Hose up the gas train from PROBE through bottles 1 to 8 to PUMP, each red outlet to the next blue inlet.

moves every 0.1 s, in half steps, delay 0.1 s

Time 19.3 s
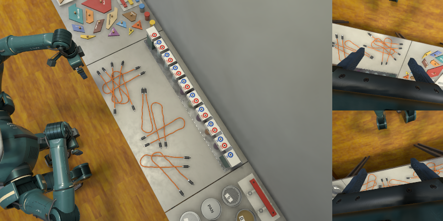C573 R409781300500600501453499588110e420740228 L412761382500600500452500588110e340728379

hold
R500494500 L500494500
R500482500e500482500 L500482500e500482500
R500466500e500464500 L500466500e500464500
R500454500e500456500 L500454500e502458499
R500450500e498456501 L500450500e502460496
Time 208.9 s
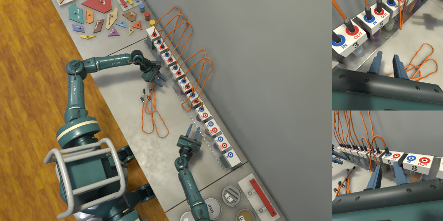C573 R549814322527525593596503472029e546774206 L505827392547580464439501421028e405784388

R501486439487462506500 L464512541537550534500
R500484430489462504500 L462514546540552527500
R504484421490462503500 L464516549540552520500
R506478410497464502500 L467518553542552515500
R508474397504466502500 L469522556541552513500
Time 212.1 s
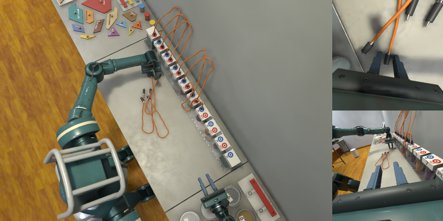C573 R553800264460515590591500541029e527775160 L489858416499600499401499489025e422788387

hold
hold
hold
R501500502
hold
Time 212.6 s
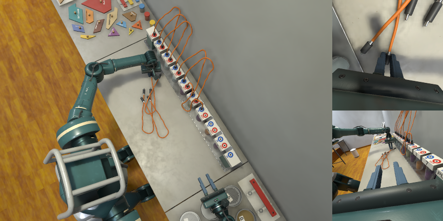C573 R553800264460515590591500541029e527775160 L489858416499600499401499489013e422788387

hold
hold
hold
L506486499498498497500
L510462497497494495500
L512430493491488494500
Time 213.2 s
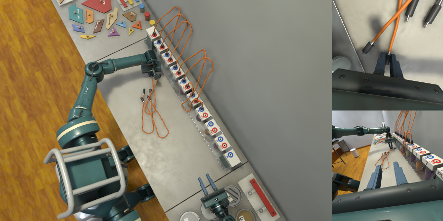C573 R553800265460515590591500541029e527776160 L490854416501600498401501487013e421787388

L516408484485486490500
L517394471477484486500
L518388456469484484500
L520390444463484481500
L518396438461484477500
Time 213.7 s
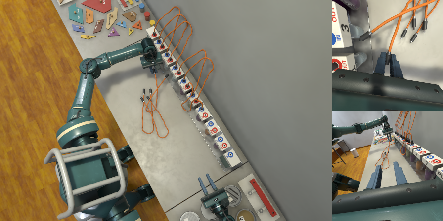C573 R553800265460515590591500541029e527775160 L496823404520594473406511468013e417780389

L518404433458486474500
L519410430458486474500
L519414428458486474500
L520416425457486472500
L519420423458486474500
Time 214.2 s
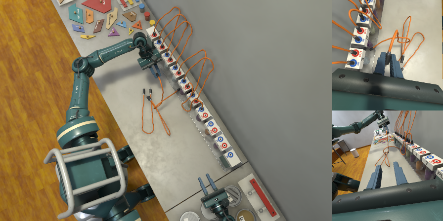C573 R553800265460515590591500541029e527775160 L501798384547569445415518450013e408779389

L519422423459486475500
L521422422461488477500e467496496
L522424421462490479500e477496497
L525424422465490484500e490498499
L526424423468492486500e503498501
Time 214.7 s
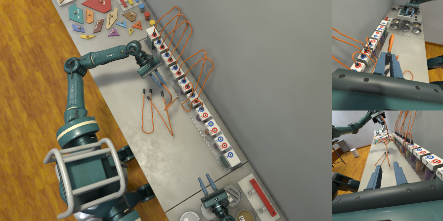C573 R553800265460515590591500541029e527775160 L507779364563540434424513436013e402778388

L527422425473494490500
L528424427479496496500
L530420430485498502500
L531416435491500505500
L528416441499498510500
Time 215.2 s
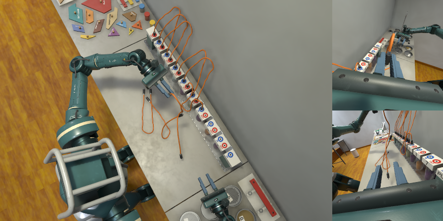C573 R553800265460515590591500541029e527775160 L516754343566528430427502432013e412775389

L525414448506494513500
L523410456511490514500
L519412463513488518500
L515418470513488518500e554414477
L513424478514486515500
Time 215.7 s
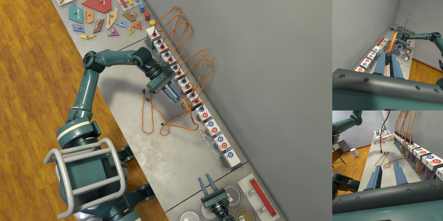C573 R553800265460515590591500541029e527776160 L522733333566544439433499426013e431756386

L508440486512486512500
L504460491507490508500
L501480497
hold
L500500500500500500500
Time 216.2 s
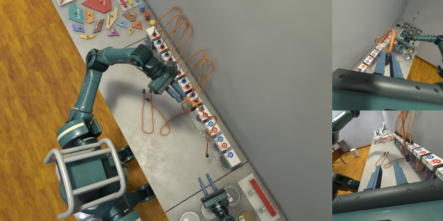C573 R553800265460515590591500541029e527776160 L523723331567552447438500421013e436746382

hold
L500500500
hold
hold
hold
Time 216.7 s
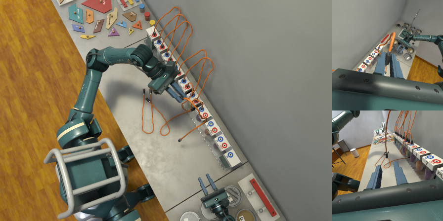C573 R553800265460515590591500541029e527776160 L523723331567552447438500421013e436746382

hold
hold
hold
hold
hold
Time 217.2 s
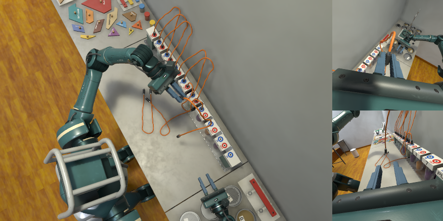C573 R553800265460515590591500541029e527776160 L523723331567552447438500421013e436746382

hold
hold
hold
hold
hold
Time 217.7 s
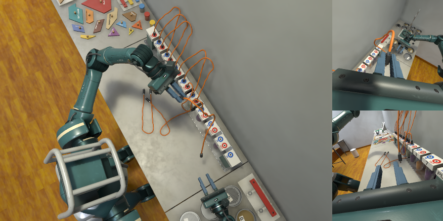C573 R553800265460515590591500541029e527776160 L523723331567552447438500421013e436746382

hold
hold
hold
hold
hold
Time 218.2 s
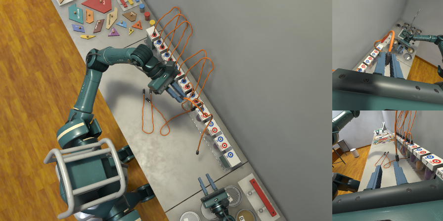C573 R553800265460515590591500541029e527776160 L523723331567552447438500421013e436746382

hold
hold
hold
hold
hold
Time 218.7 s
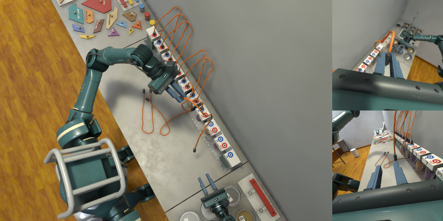C573 R553800265460515590591500541029e527776160 L523723331567552447438500421013e436746382

hold
hold
hold
hold
hold
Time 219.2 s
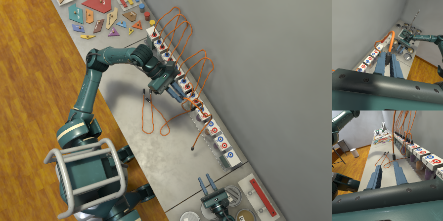C573 R553800265460515590591500541029e527776160 L523723331567552447438500421013e436746382

hold
hold
hold
hold
hold
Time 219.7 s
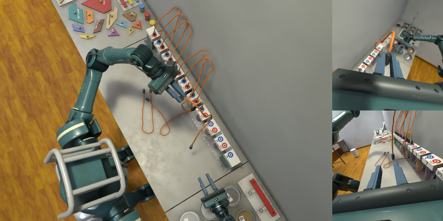C573 R553800265460515590591500541029e527776160 L523723331567552447438500421013e436746382

hold
hold
hold
hold
hold
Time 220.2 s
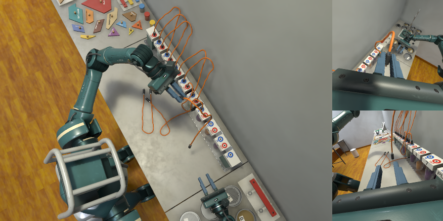C573 R553800265460515590591500541029e527776160 L523723331567552447438500421013e436746382

hold
hold
hold
hold
hold
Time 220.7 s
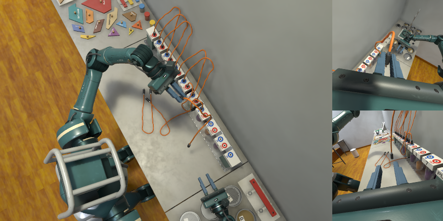C573 R553800265460515590591500541029e527776160 L523723331567552447438500421013e436746382

hold
hold
hold
hold
hold
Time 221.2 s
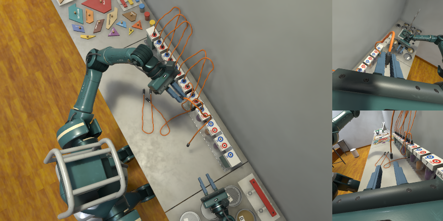C573 R553800265460515590591500541029e527776160 L523723331567552447438500421013e436746382

hold
hold
hold
hold
hold
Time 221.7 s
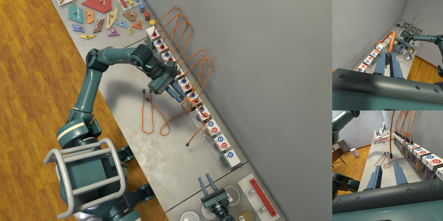C573 R553800265460515590591500541029e527776160 L523723331567552447438500421013e436746382

hold
hold
hold
hold
hold
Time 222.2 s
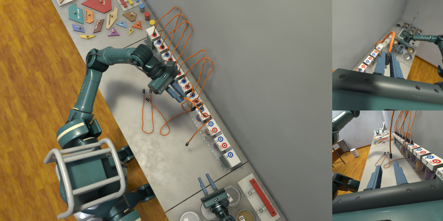C573 R553800265460515590591500541029e527776160 L523723331567552447438500421013e436746382

hold
hold
hold
hold
R503506517492504495494 L500480500
R508512537482508490500 L500456500499500498500
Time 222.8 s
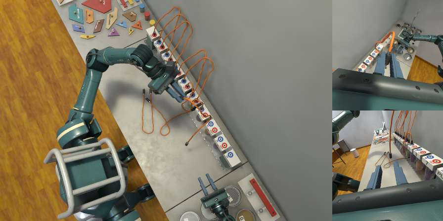C573 R553801266461518590592500539029e528775161 L523721331567552447438500421013e436745381

R509516562476516487500 L500434500
R510520578474526488500 L500420500
R507520585478534490500 L499420498
R502516585486538492500 L499428498
R498512578495540496500 L500442500
